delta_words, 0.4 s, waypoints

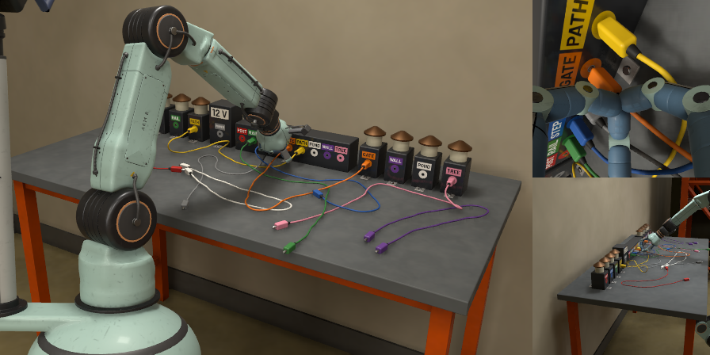R 55 543 1553, 25 70 67, -49 69 -53, 0, tips 0 -8 131, 8 2 134, -8 3 134. Base. Camera 582, 1 37 93, 100 -2 0

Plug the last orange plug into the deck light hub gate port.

R right 7 away 12 tipaway 0 open 13t500513490i475488476m523488477
